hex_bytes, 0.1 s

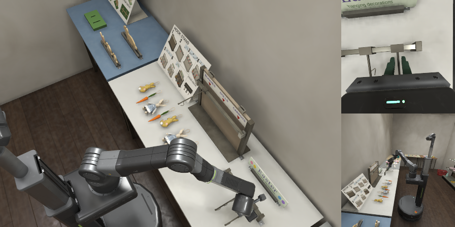R 313 1393 373, 30 94 16, 49 0 -87, 18. Base. Camera 1456, -3 83 56, 100 4 0

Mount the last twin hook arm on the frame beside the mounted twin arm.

8027F7804800800800FFF800800800
